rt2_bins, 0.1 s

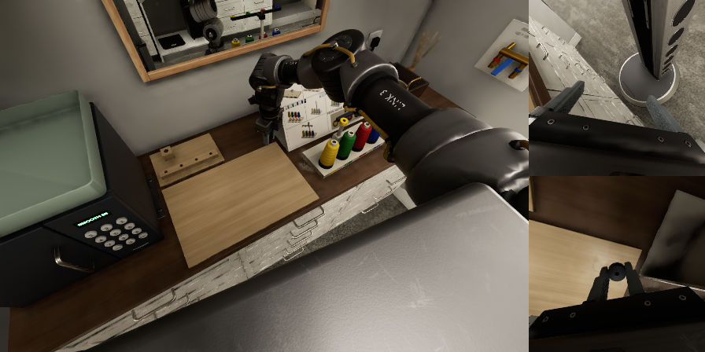R 650 -260 983, 1 -1 -100, 58 -82 1, 28. L 123 202 909, -9 -66 -74, -57 65 -51, 110. Base. Head -22 57. Camera 116 -26 1621, 50 -20 -84, -37 -93 0

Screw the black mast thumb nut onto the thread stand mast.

0 124 121 144 129 126 130 255 128 128 128 128 128 128 0 128 128 128 128 128
